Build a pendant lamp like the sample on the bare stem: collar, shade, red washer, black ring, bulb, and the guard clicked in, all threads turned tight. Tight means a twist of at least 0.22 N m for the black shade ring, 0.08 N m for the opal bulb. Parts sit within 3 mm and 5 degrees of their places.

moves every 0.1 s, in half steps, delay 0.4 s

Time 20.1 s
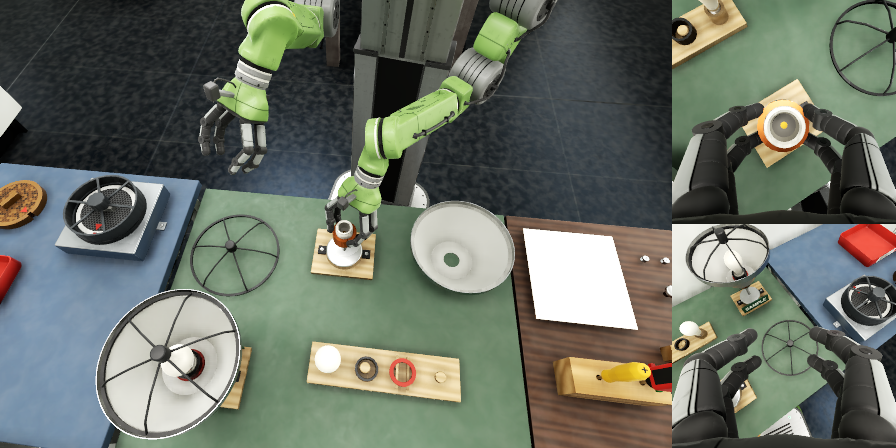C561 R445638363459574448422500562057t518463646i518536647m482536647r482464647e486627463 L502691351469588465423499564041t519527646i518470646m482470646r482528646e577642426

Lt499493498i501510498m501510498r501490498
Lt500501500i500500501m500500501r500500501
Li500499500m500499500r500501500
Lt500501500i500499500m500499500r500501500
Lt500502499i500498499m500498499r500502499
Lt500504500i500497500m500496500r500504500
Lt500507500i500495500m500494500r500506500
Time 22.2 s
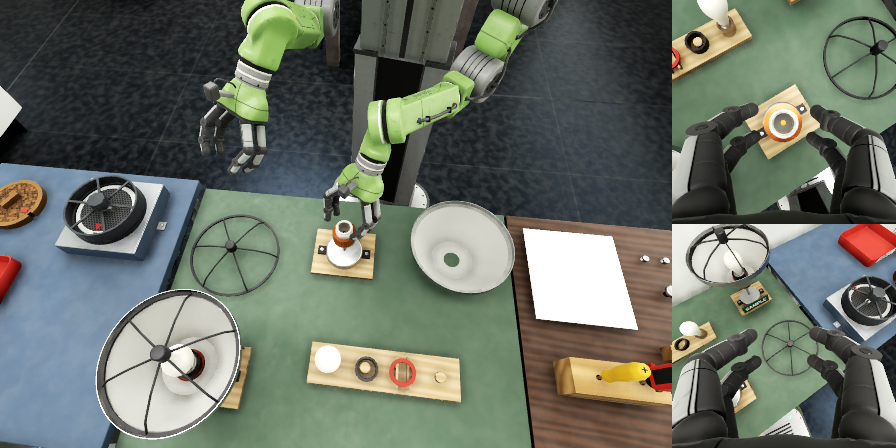C561 R445638363459574448422500562057t518463646i518536647m482536647r482464647e486627463 L503675351470588464421497561057t518536646i518463646m482464646r482536646e576639425

L550504527508432515500
L548504528505432516500
L548504526505432516500
L548504526503434518500
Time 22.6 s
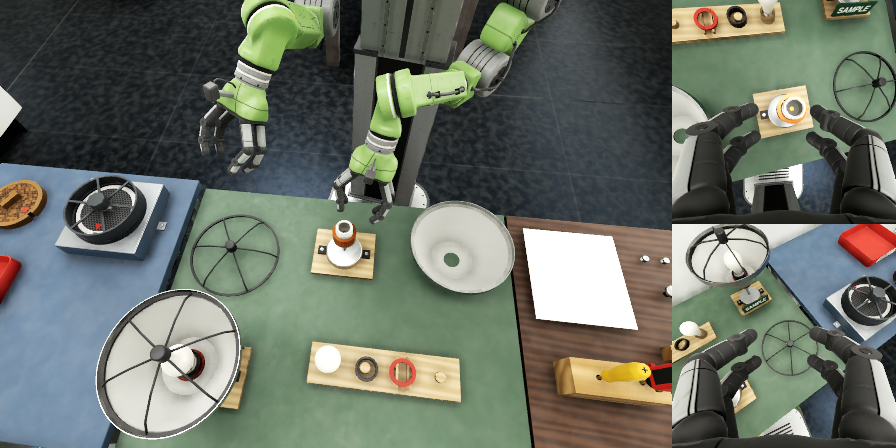C561 R445638364459574448422500562057t518463646i518536647m482536647r482464647e486627463 L513670356478589460403485519057t518536646i518463646m482464646r482536646e582639430

L550504527500434519500
L550504528500434519500
L550506528498432520500
L550508527496432520500
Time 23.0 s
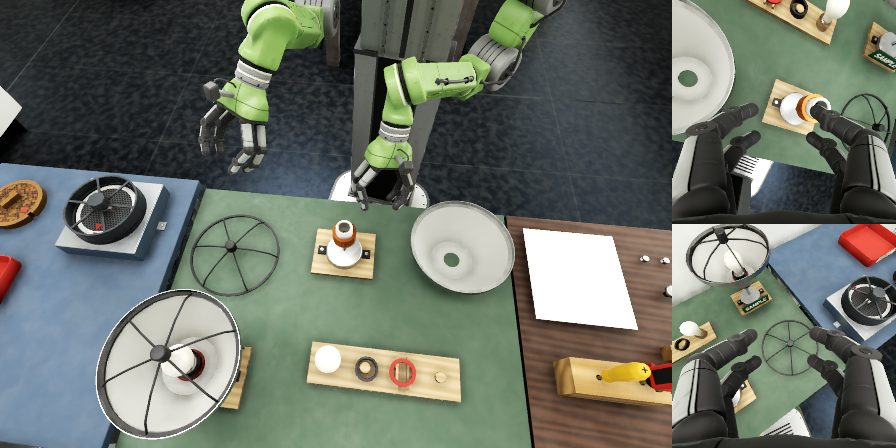C561 R445638364459574448422500562057t518463646i518536647m482536647r482464647e486627463 L523671361488589456408473470057t518536646i518463646m482464646r482536646e589639435

L552510527493434521500
L557514531493436523500
L565518533490436524500
L572528538489436522500
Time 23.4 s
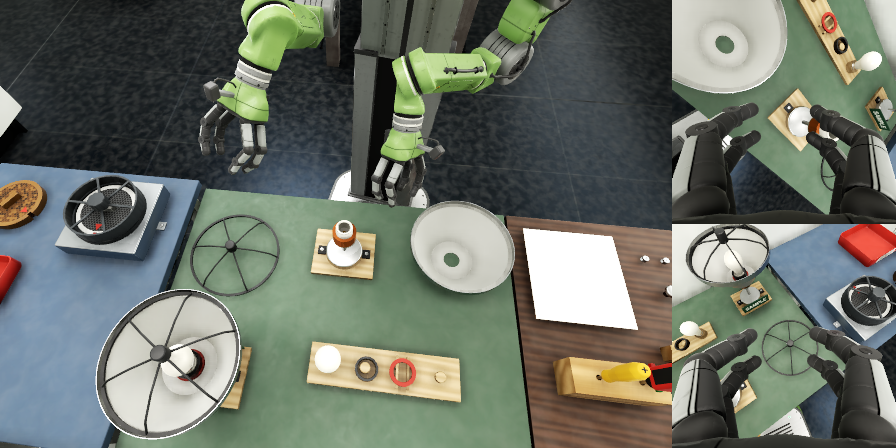C561 R445638364459574448422500562057t518463646i518536647m482536647r482464647e486627463 L534672367498587451438461432057t518536646i518463646m482464646r482536646e597639440

L579538542489440522500
L574538538489452520500
L560534530493464515500
L539526521495476509500
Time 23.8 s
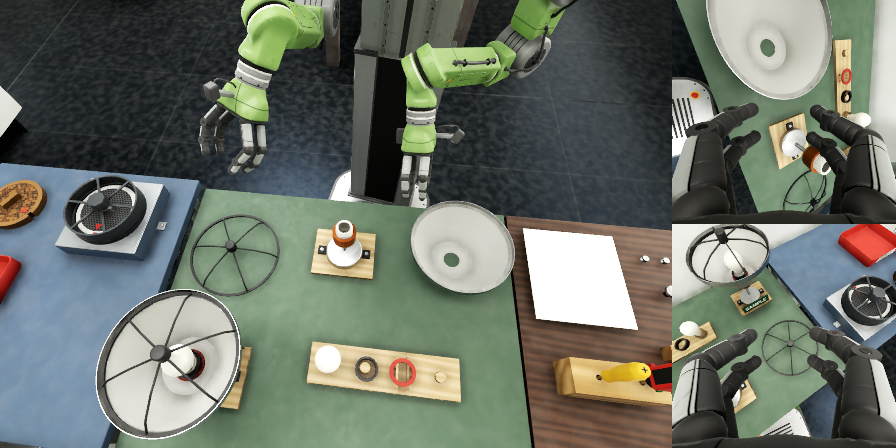C561 R445638364459574448422500562057t518463646i518536647m482536647r482464647e486627463 L547676373507585447482449416057t518536646i518463646m482464646r482536646e610637445

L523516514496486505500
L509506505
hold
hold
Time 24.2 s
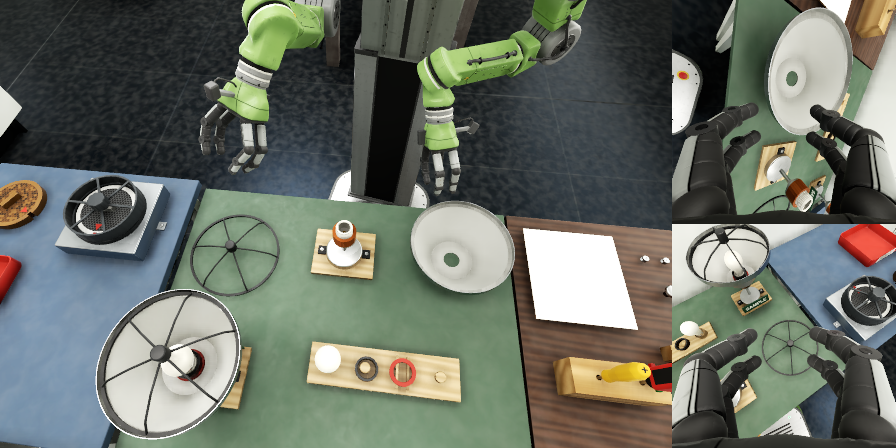C561 R445638364458574448422500562057t518463646i518536647m482536647r482464647e486627463 L562683380514583445516444419057t518536646i518463646m482464646r482536646e623632449

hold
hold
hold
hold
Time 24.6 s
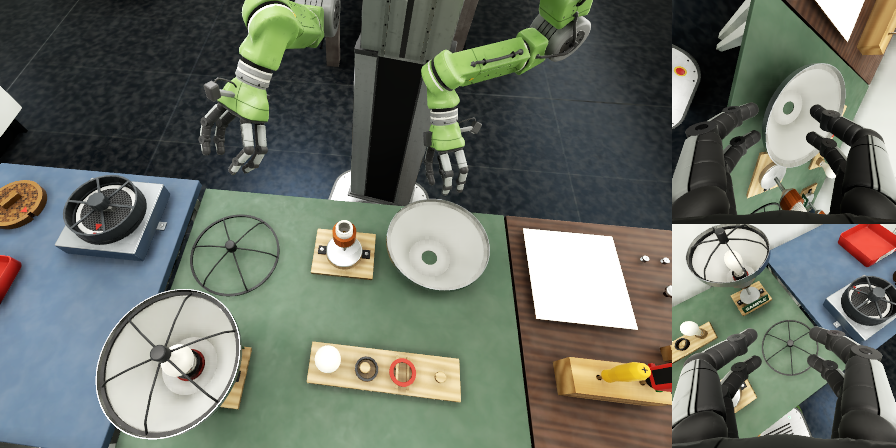C561 R445638364458574448422500562057t518463646i518536647m482536647r482464647e486627463 L564685381514582445520443420057t518536646i518463646m482464646r482536646e624631449

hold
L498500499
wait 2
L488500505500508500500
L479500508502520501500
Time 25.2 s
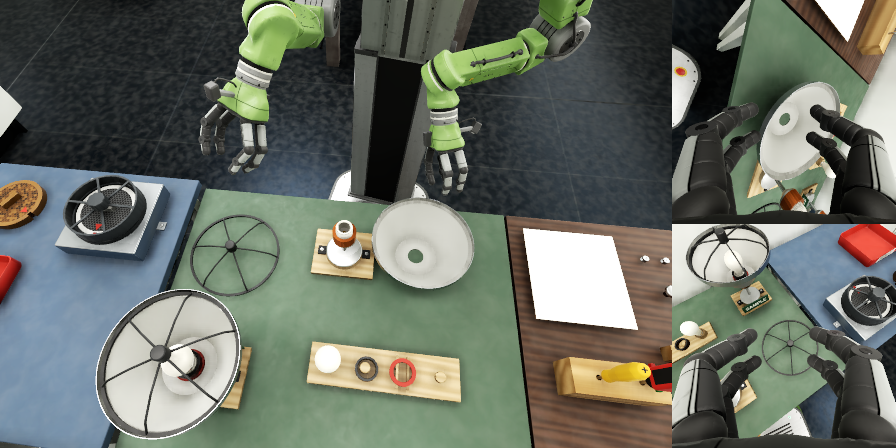C561 R445638364458574448422500562057t518463646i518536647m482536647r482464647e486627463 L564685381514582445520443420057t518536646i518463646m482464646r482536646e624632449

L468500509502530501500
L463500511499536502500
L465502510499534502500
L474502509499526502500
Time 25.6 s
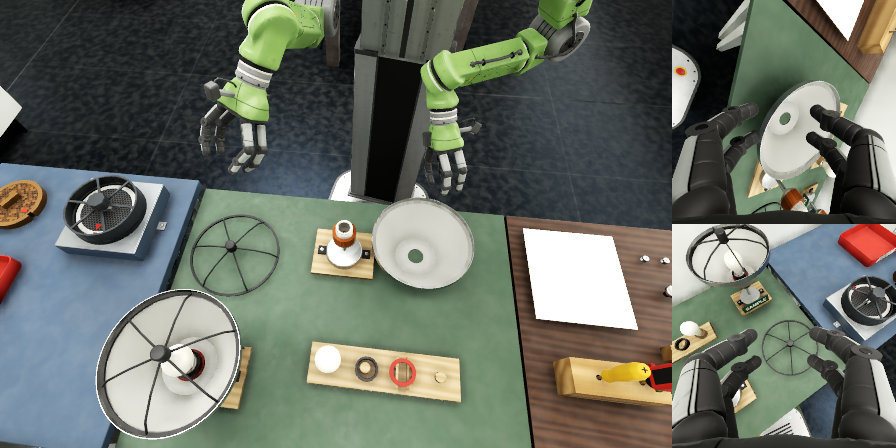C561 R445638364458574448422500562057t518463646i518536647m482536647r482464647e486627463 L562685382512582444517443420057t518536646i518463646m482464646r482536646e625631448

L481500507498518499500
L488498505498510499500
hold
hold
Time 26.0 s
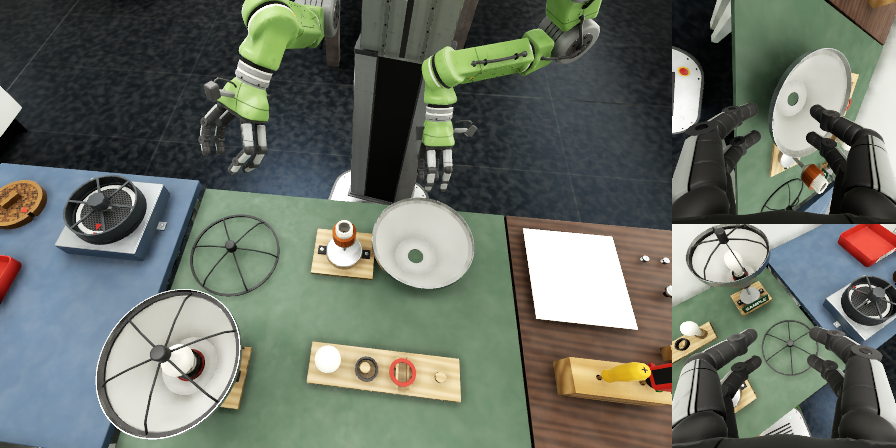C561 R445638364458574448422500562057t518463646i518536647m482536647r482464647e486627463 L555685383498582443498443418057t518536646i518463646m482464646r482536646e628630445

hold
hold
hold
L497520497t500495500i500505500m500505500r500495500
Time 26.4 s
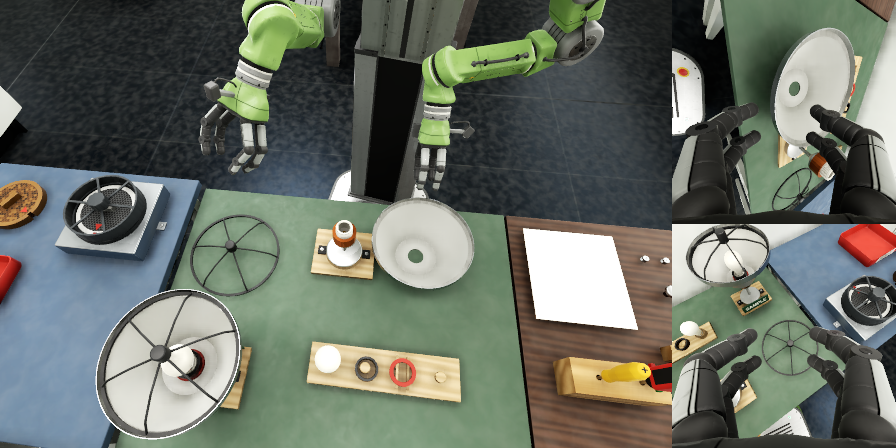C561 R445638364458574448422500562057t518463646i518536647m482536647r482464647e486627463 L553685384495582443493443418057t518536646i518463646m482464646r482536646e629630444

L496540492t500490500i500511500m500510500r500490500
L497544491t500496499i500507499m500507499r500493499
L497538489t500499500i500501500m500501500r500499500
L498534487t500497500i500503500m500503500r500497500
L498528487t500495500i500507499m500507499r500493499
L499524485t500488498i500518496m500517496r500483496
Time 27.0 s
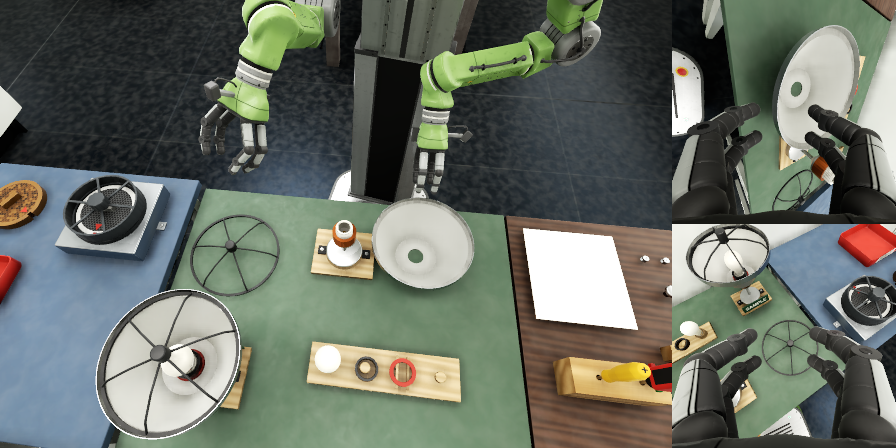C561 R445638364458574448422500562057t518463646i518536647m482536647r482464647e486627463 L552690383495582443493443418045t518530646i518469647m482469646r482531647e627632445

L497524482t500498500i500502500m500501500r500499500
L497524482t500495499i500506499m500506499r500494499
L497522482t500504501i500492502m500493502r500507502
L499524483t500503501
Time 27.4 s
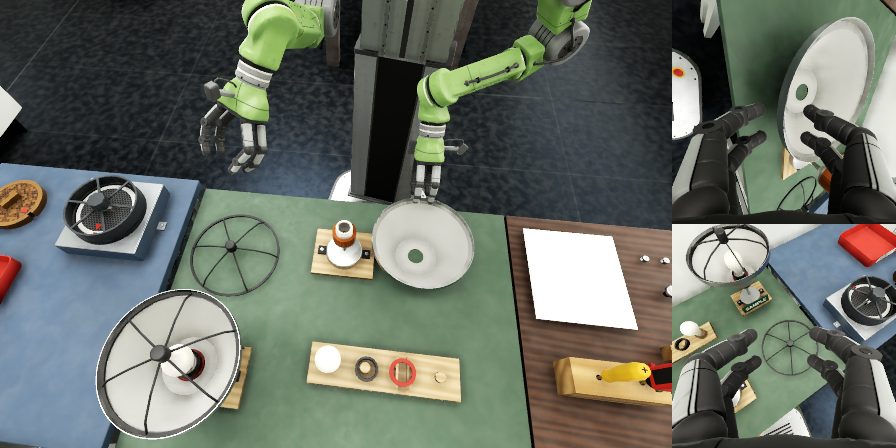C561 R445638364458574448422500562057t518463646i518536647m482536647r482464647e486627463 L552697380495582443493443418036t518527646i518474646m482474646r482525646e623634449

L499522483
L498518487i500497501m500497501r500503501
L501512492
L499506496
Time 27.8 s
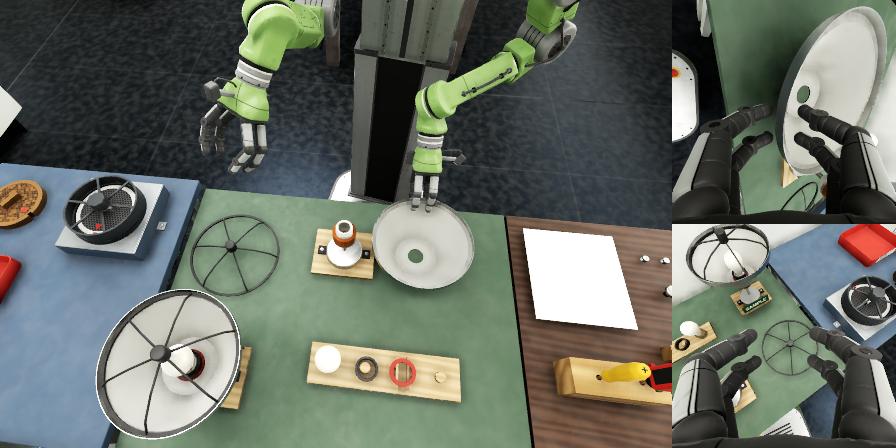C561 R445638364458574448422500562057t518463646i518536647m482536647r482464647e486627463 L551702376495582443493443418029t518523646i518478645m482478645r482521645e618636452

hold
hold
hold
hold
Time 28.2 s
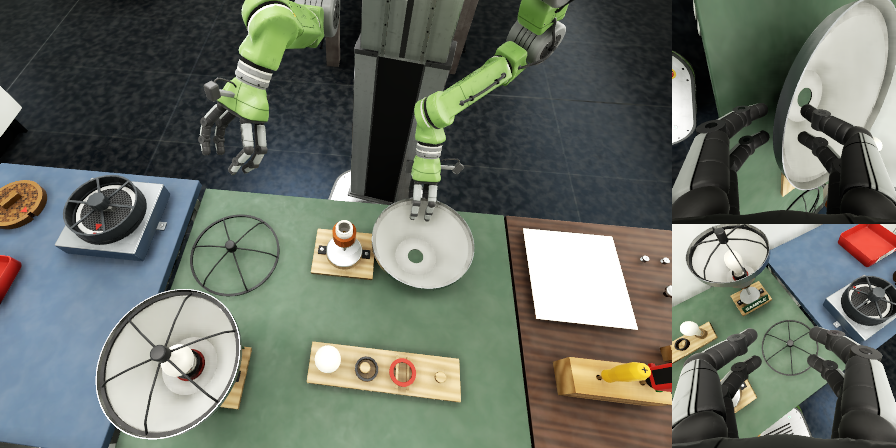C561 R445638364458574448422500562057t518463646i518536647m482536647r482464647e486627463 L551706373495582443493443418036t518526646i518474647m482474646r482526647e615638453

Lt500495500i500505500m500505500r500495500
hold
Li500505500m500505500r500495500
Lt500495500i500505500m500505500r500495500
Lt500496500i500505500m500505500r500495500
Lt500495500i500505500m500505500r500495500
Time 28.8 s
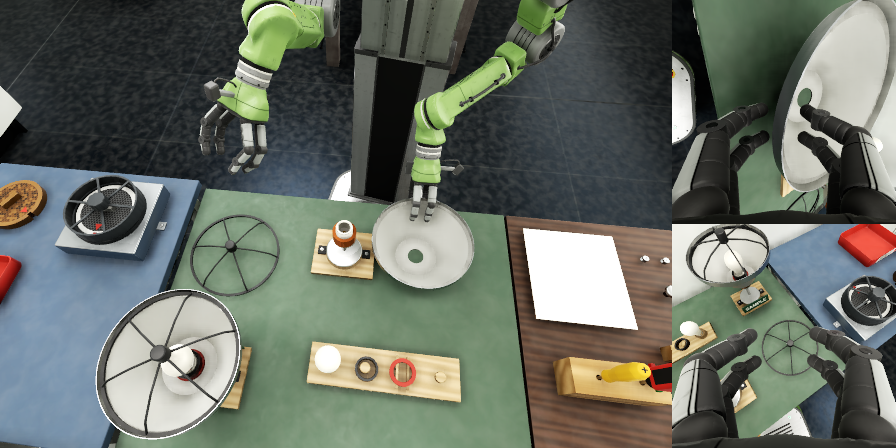C561 R445638364458574448422500562057t518463646i518536647m482536647r482464647e486627463 L551706373495582443493443418030t518522646i518477647m482477647r482523647e615638453

Lt500495500i500505500m500505500r500495500
Lt500496500i500505500m500505500r500495500
Lt500495500i500505500m500505500r500495500
Lt500496500i500505500m500505500r500495500
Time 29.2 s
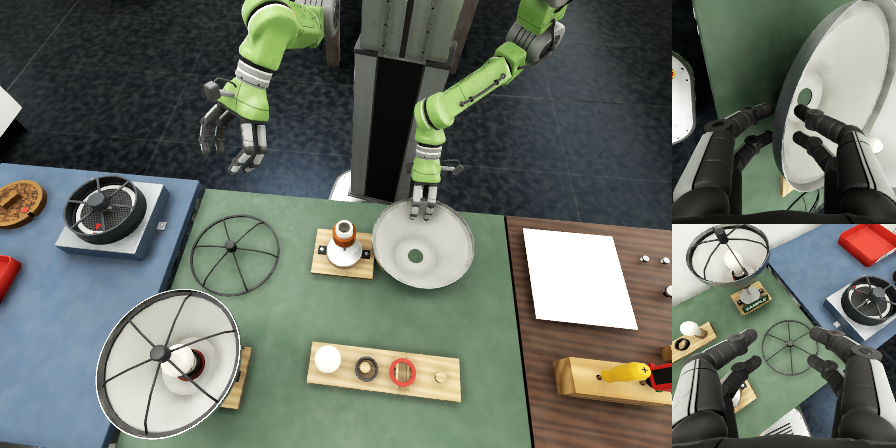C561 R445638364458574448422500562057t518463646i518536647m482536647r482464647e486627463 L551706373495582443493443418019t518517646i518482647m482482647r482518647e615638453

Lt500496500i500505500m500505500r500495500
Lt500496500i500505500m500505500r500495500
Lt500496500i500505500m500505500r500495500
Lt500496500i500506500m500505500r500495500
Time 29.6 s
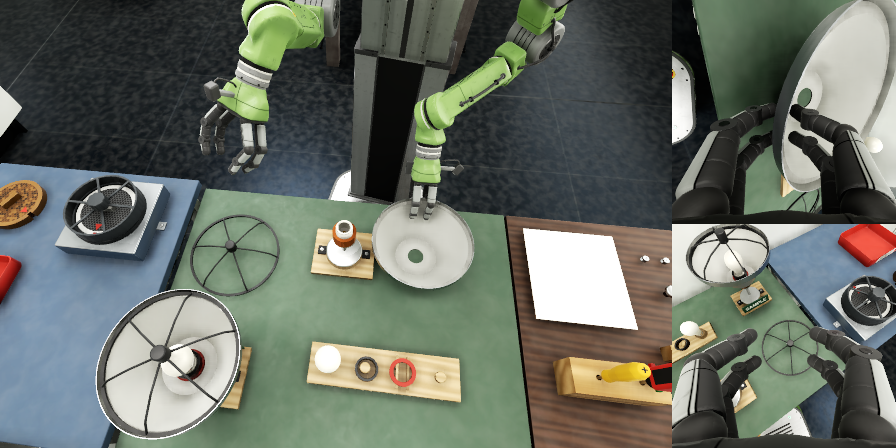C561 R445638364458574448422500562057t518463646i518536647m482536647r482464647e486627463 L551706373495582443493443418008t518511646i518487647m482488647r482512647e615638453

Lt500493497i500512495m500511495r500488495
Lt500476485i500535476m500534476r500465476
L500492500497500501500t500463471i500549453m500549453r500450452
L500474500496500501500t501461465i500551444m500551445r500448444
L501460504493500502500t501462467i500551446m500550447r500449446
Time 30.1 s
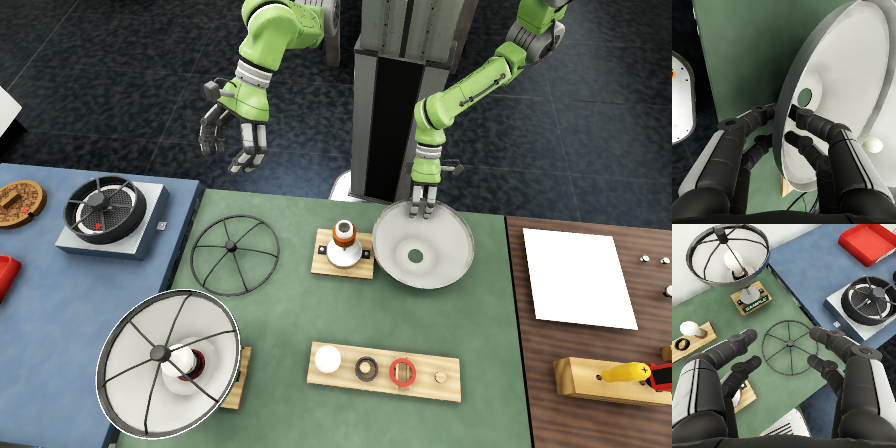C561 R445638364458574448422500562057t518463646i518536647m482536647r482464647e486627463 L551706373495582443493443418000t518508647i518492648m482492647r482508648e615638453

L501454509491500501500m500550448
L503448518489502501500i500550448m500549449
L505438529487504500500m500549450
L507426538487506502500
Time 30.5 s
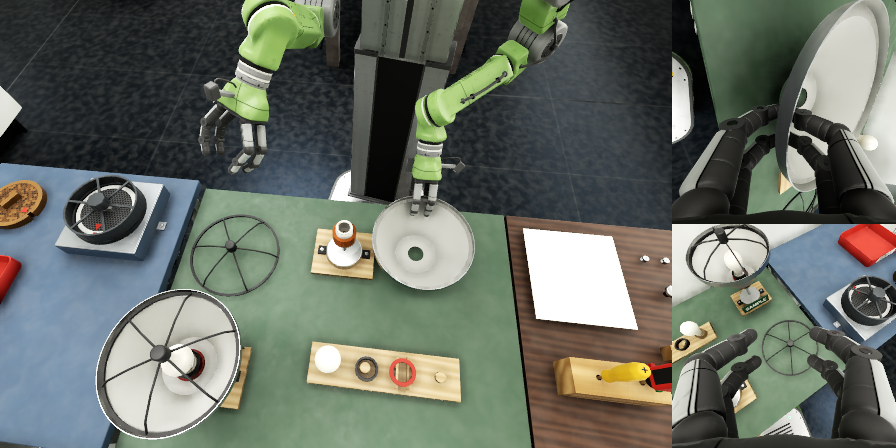C561 R445638364458574448422500562057t518463646i518536647m482536647r482464647e486627463 L551702373494580441493441420000t518506645i518494645m482495645r482506646e617636453

L503416537487510502500
L492412525487516502500
L475412507491520501500
L459416489496524501500e490504526
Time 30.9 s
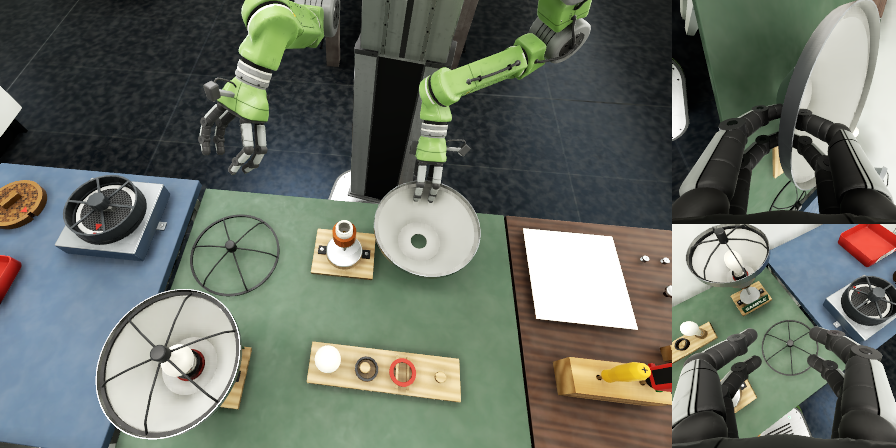C561 R445638364458574448422500562057t518463646i518536647m482536647r482464647e486627463 L552689379492576435492435425000t518506645i518494645m482495645r482506646e629631445

L450420478496526499500
L440432470496530499500
L429446467497532501500
L421468466497534501500
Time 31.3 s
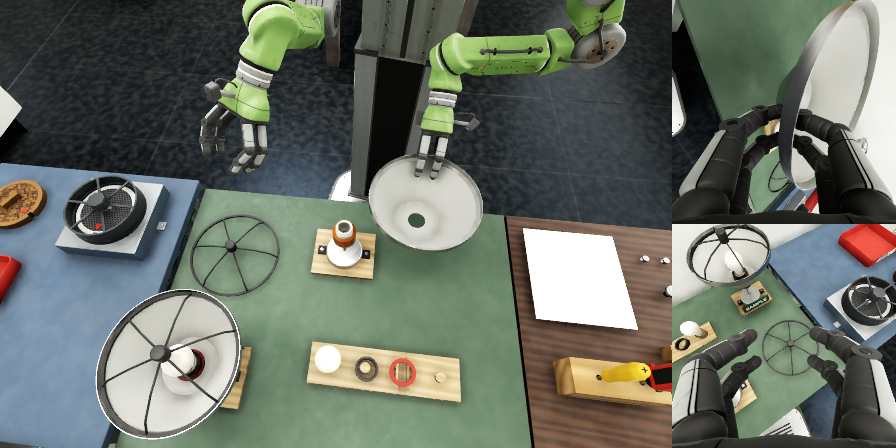C561 R445638363458574448422500562057t518463646i518536647m482536647r482464647e486627463 L548670381482572433482431430000t518506645i518494645m482495645r482506646e634627439

L418490467497532501500
L424508474497528501500
L438514482499522502500
L457512490499516502500
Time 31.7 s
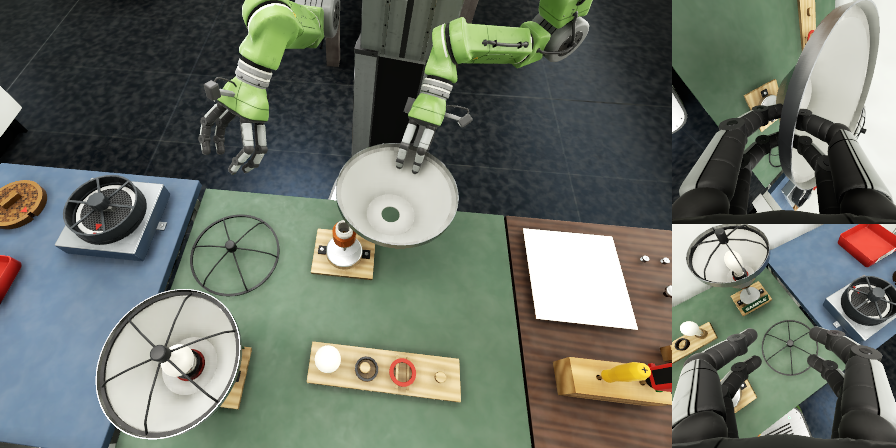C561 R445638364458574448422500562057t518463646i518536647m482536647r482464647e486627463 L533659375467572438467430437000t518506645i518494645m482495645r482506646e619634449

L472508495497510501500
L485504500
L495502503499502502500
hold
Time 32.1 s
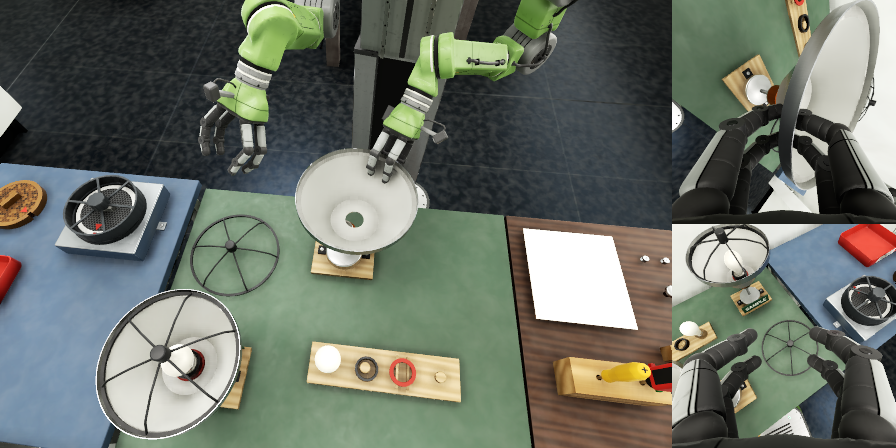C561 R445638363458574448422500562057t518463646i518536647m482536647r482464647e486627463 L519661370458571444457430443000t518506645i518494645m482495645r482506646e607639446

hold
hold
L500498500497500501500
hold
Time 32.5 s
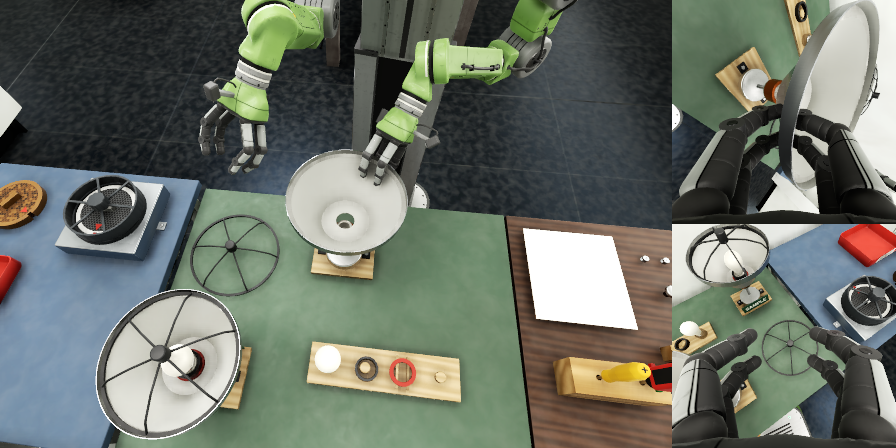C561 R445638364458574448422500562057t518463646i518536647m482536647r482464647e486627463 L517662370456571445456430444000t518506645i518494645m482495645r482506646e606640445

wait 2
L501500503
L499504502
L499508502498500499500
L499510502
L499508502498500499500m500549451r500449445
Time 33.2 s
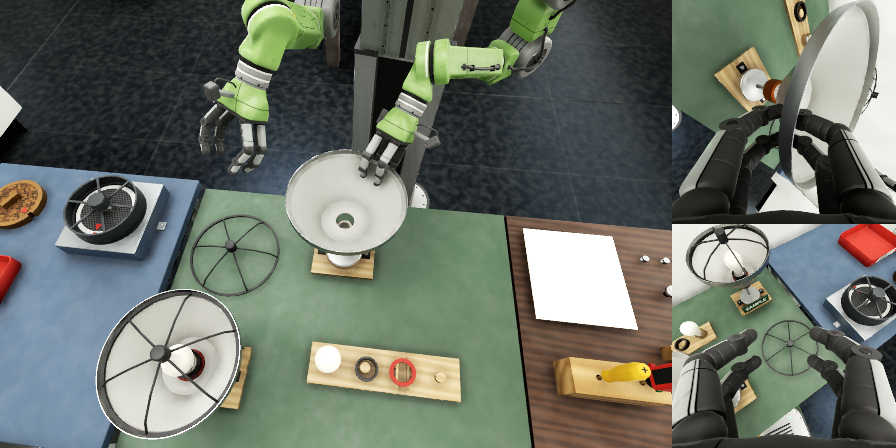C561 R445638364458574448422500562057t518463646i518536647m482536647r482464647e486627463 L517662370456571445456429445000t518506645i518494645m482495645r482506646e607640446

L499508502499500497500
L499508502
L497508501
L499508502498500499500
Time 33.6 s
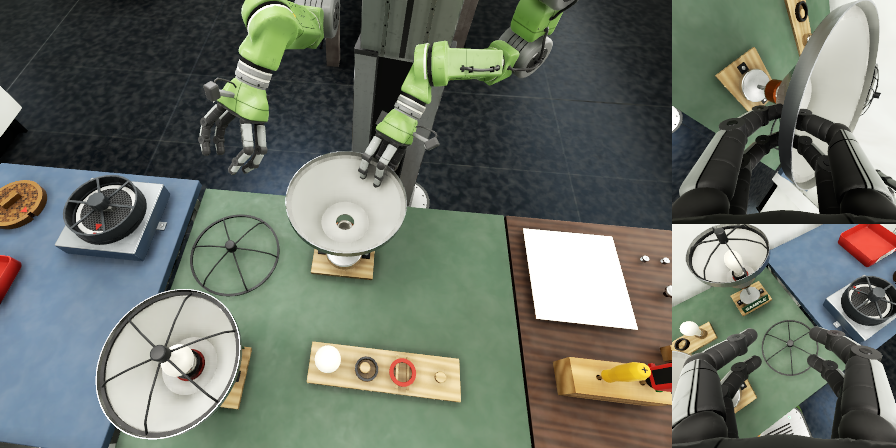C561 R445638364458574448422500562057t518463646i518536647m482536647r482464647e486627463 L517664370456571444456429445000t518506645i518494645m482495645r482506646e607640445

L499508502
L502508501
L500508500
L500508500
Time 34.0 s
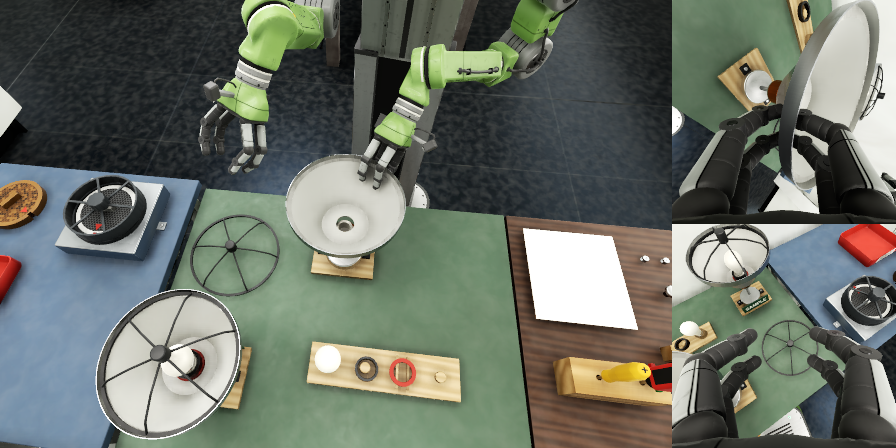C561 R445638364458574448422500562057t518463646i518536647m482536647r482464647e486627463 L517666370457571444455430445000t518506645i518494645m482495645r482506646e607641445

L499508502
L500508500
L500506500
L500506500
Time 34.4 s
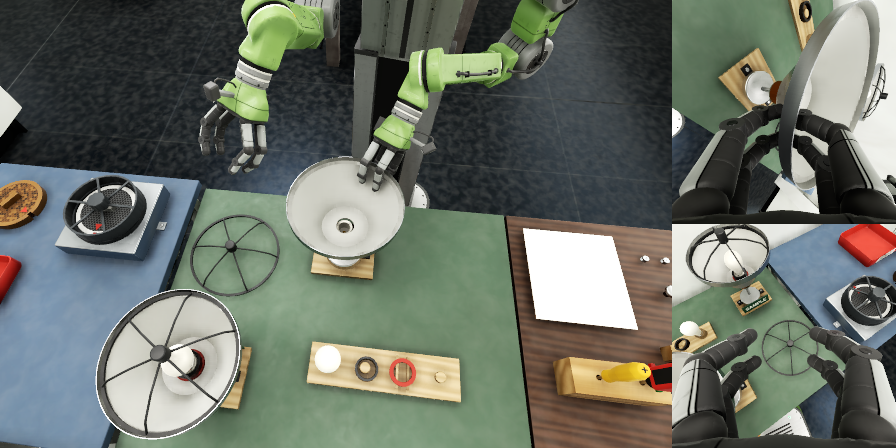C561 R445638364458574448422500562057t518463646i518536647m482536647r482464647e486627463 L517668370458571444455430445000t518506645i518494645m482495645r482506646e607641445

L500508500
L500508500
L500506500
L499508502
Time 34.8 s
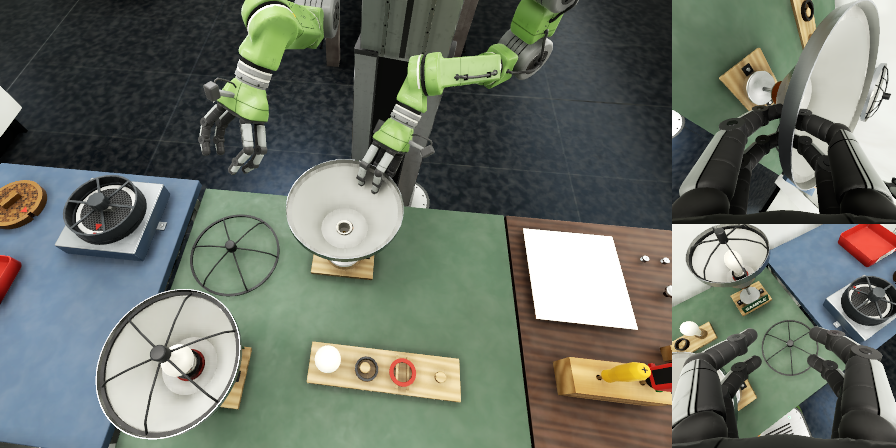C561 R445638364458574448422500562057t518463646i518536647m482536647r482464647e486627463 L517670370458571444455430445000t518506645i518494645m482495645r482506646e607641445

L501510503
hold
L500502500t500462467i500550449m500549453
hold
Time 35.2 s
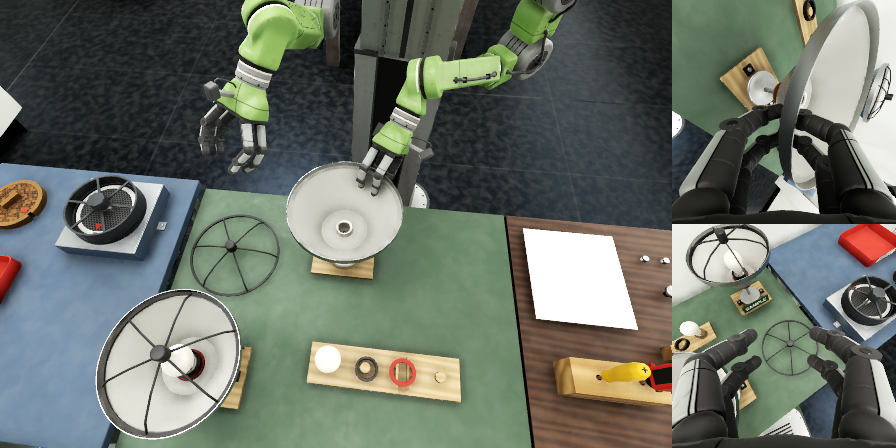C561 R445638364458574448422500562057t518463646i518536647m482536647r482464647e486627463 L517672370458571444455430445000t518506645i518494645m482495645r482506646e607641445

hold
L500500500500500500500t501469477i500543464m500541467r500456461
Lt500488494i500518491m500517492r500481490
Lt500501500i500500501m500500501r500500501
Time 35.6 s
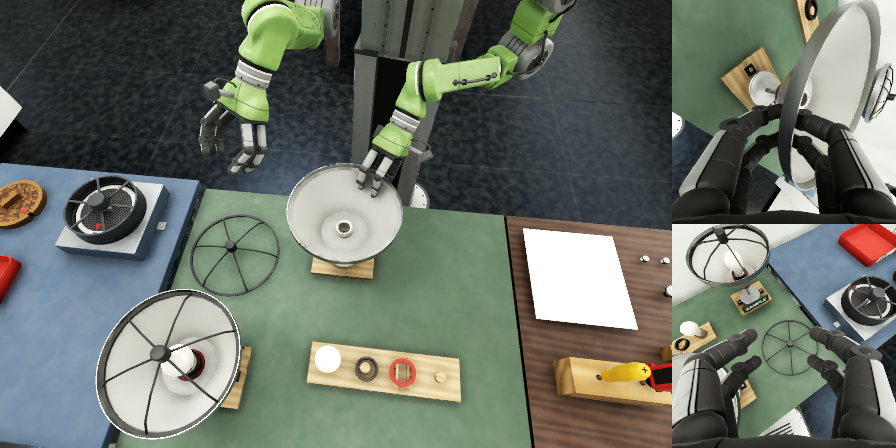C561 R445638364458574448422500562057t518463646i518536647m482536647r482464647e486627463 L517673370458571444455430445000t518506645i518494645m482495645r482506646e608641445

L499500502t500501500i500499500m500499500r500501500
Lt500501500i500499500m500499500r500501500
Lt500501499i500498499m500498499r500501499
Lt500505500i500494500m500494500r500505499
Lt501513500i500486500m500486500r500512499
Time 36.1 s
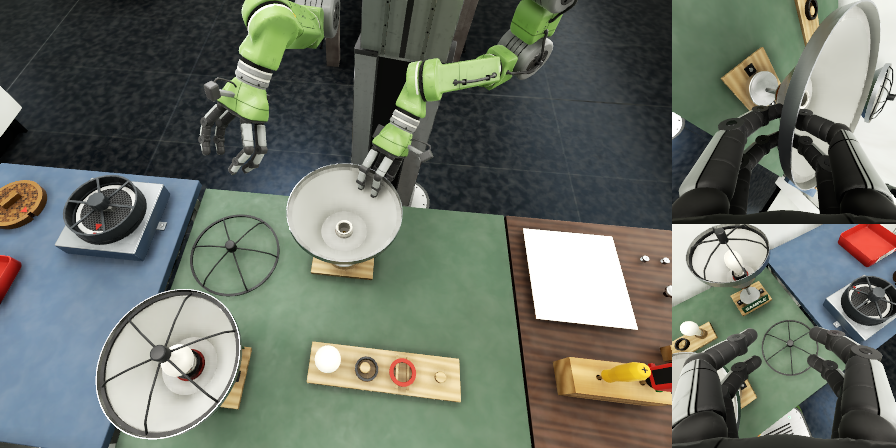C561 R445638364458574448422500562057t518463646i518536647m482536647r482464647e486627463 L517673370458571444455430445000t518508646i518493646m482494646r482509647e608641445

Lt501518501i500482501m500482501r500520499
Lt501519501i500481501m500480501r500521500
Lt500516500i500483500m500482501r500517500
hold
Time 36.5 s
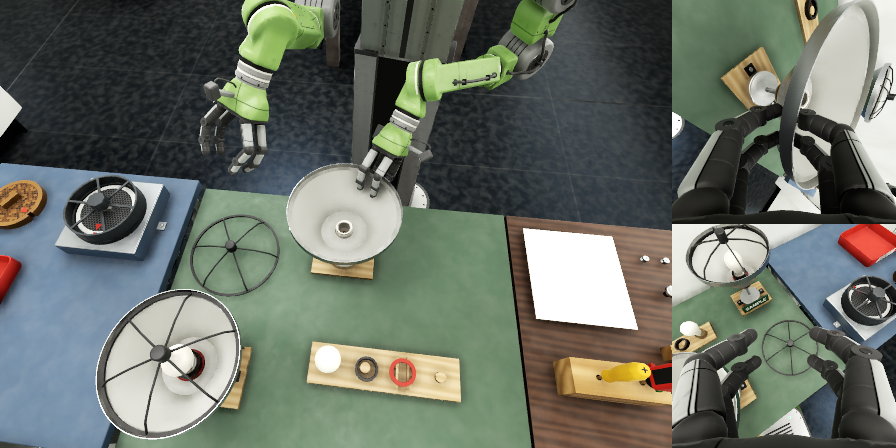C561 R445638364458574448422500562057t518463646i518536647m482536647r482464647e486627463 L516673370458571444455430445007t518511646i518489646m482490645r482512646e608641445

hold
hold
Li500499500
Lr500500501
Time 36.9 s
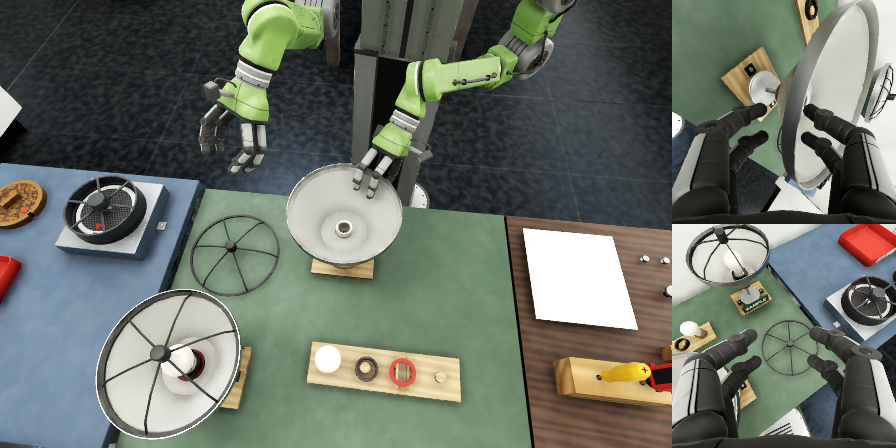C561 R445638364458574448422500562057t518463646i518536647m482536647r482464647e486627463 L517673370458571444455430445049t519533647i518468647m482469647r482533646e608641445

L502498501
hold
L503496505
L508482513
L517468524
L525456533
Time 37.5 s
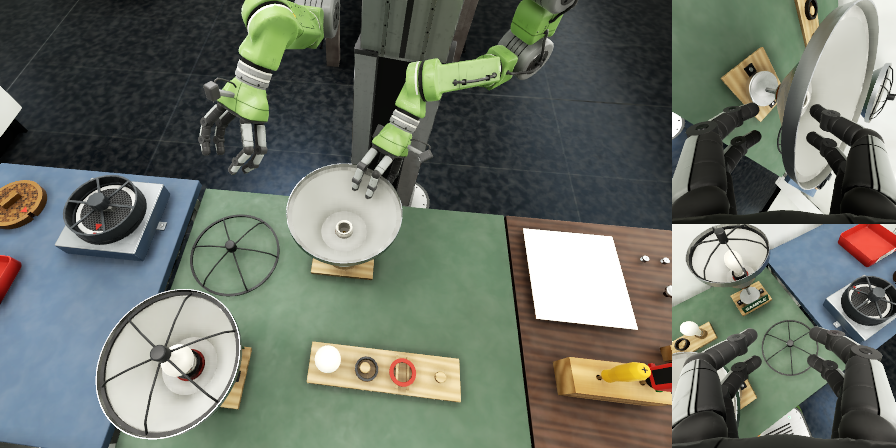C561 R445638364458574448422500562057t518463646i518536647m482536647r482464647e486627463 L517673370458571444455430445056t518536646i518464646m482464647r482536647e608641445

L528448536
L528440526500504494500
L527432509499508485500
L528422478496516472500
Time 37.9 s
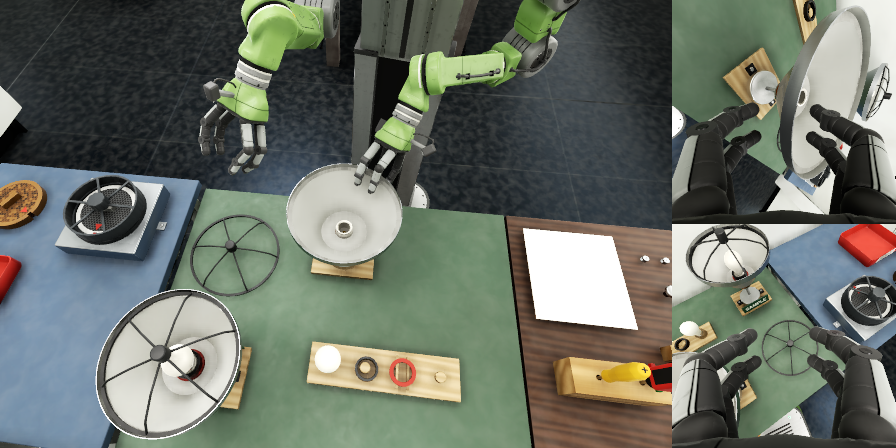C561 R445638364459574448422500562057t518463646i518536647m482536647r482464647e486627463 L519669373458571444455430445056t518536646i518464646m482464647r482536647e613638446

L530420451494524458500
L538440428490532453500
L544466413486536451500
L551486405484536451500
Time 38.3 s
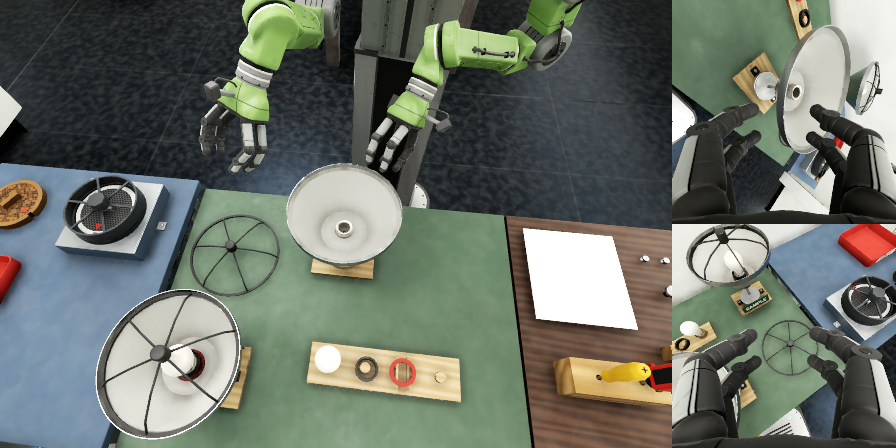C561 R445638364458574448422500562057t518463646i518536647m482536647r482464647e486627463 L525655377460574445447433448056t518536646i518464646m482464647r482536647e611635446

L556496404482538450500
L556500404484538451500
L552500410486536453500
L543500425489530461500
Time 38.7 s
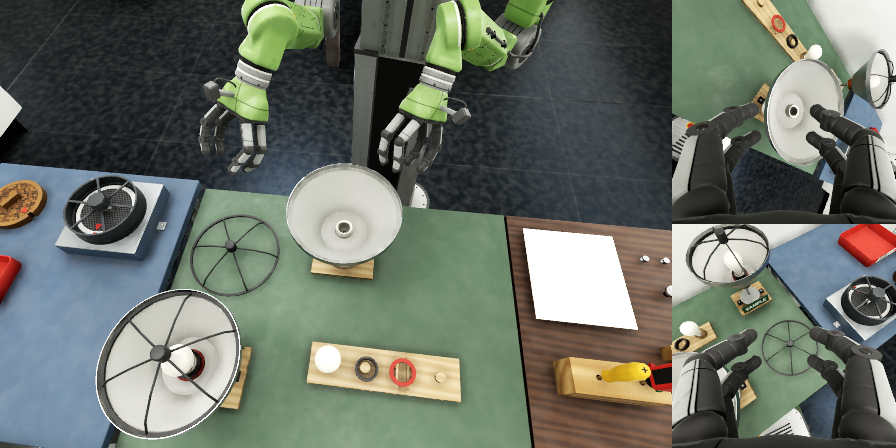C561 R445638364458574448422500562057t518463646i518536647m482536647r482464647e486627463 L534645362474580447418452469056t518536646i518464646m482464647r482536647e592634444

L533500443491524470500
L522498463494516479500
L513498479495508488500
L505498491497504495500
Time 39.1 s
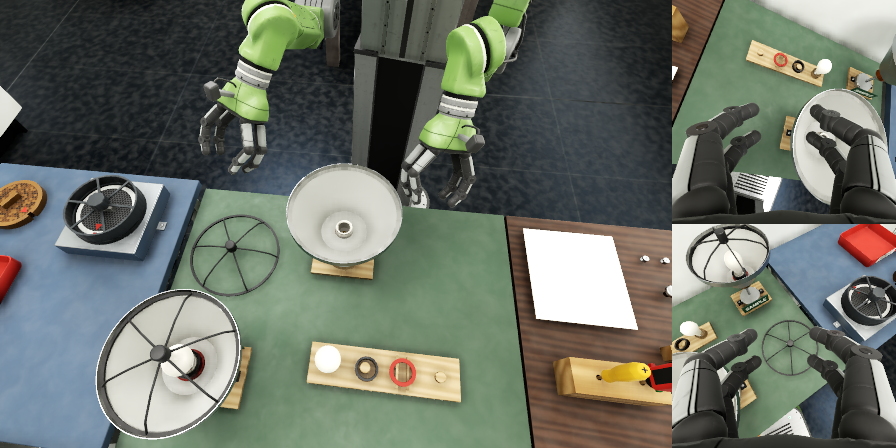C561 R445638364458574448422500562057t518463646i518536647m482536647r482464647e486627463 L545645342486582444402481497056t518536646i518464646m482464647r482536647e583632436

hold
hold
L501500503
hold
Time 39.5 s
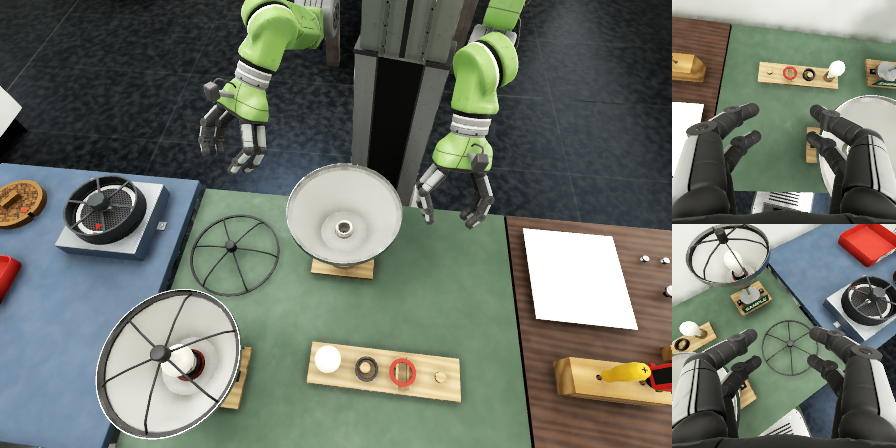C561 R445638363458574448422500562057t518463646i518536647m482536647r482464647e486627463 L550645334491581442400495508056t518536646i518464646m482464647r482536647e581632432

B507497504
B519491512
B533484521
B543480527
B551477531
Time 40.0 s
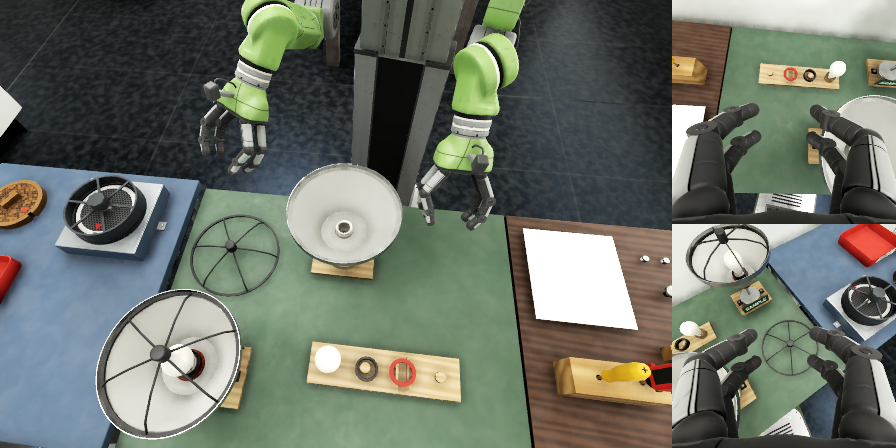C561 R445638363458574448422500562057t518463646i518536647m482536647r482464647e486627462 L550645334491581442400495508056t518536646i518464646m482464647r482536647e581632432

B554476533
B553476533
B546478529
B537483524
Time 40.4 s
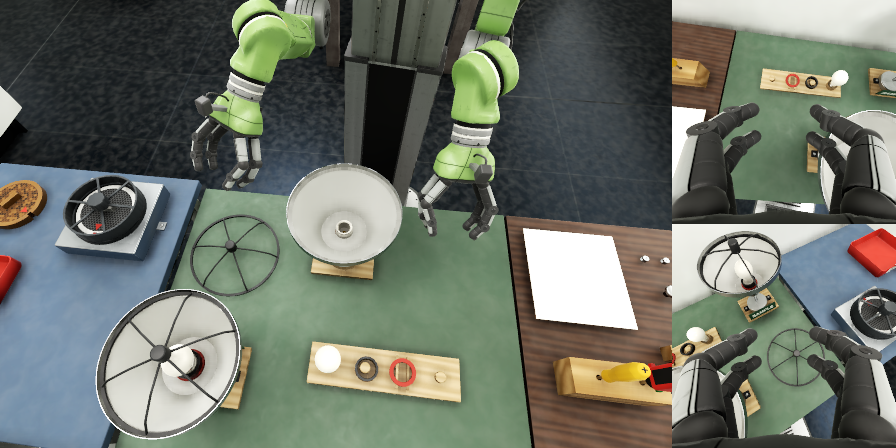C561 R441637346462574445418500557057t518463646i518536647m482536647r482464647e474627443 L548644324495581441400494502056t518536646i518464646m482464647r482536647e571632421

B525489516
B512495508
hold
hold
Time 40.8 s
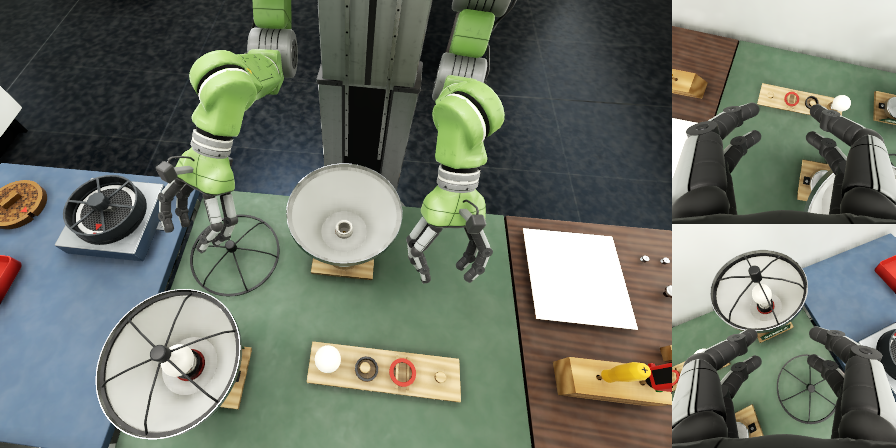C561 R436639318467575442413500550057t518463646i518536647m482536647r482464647e461627422 L544645306500581442400495492056t518536646i518464646m482464647r482536647e560632408

hold
hold
hold
hold
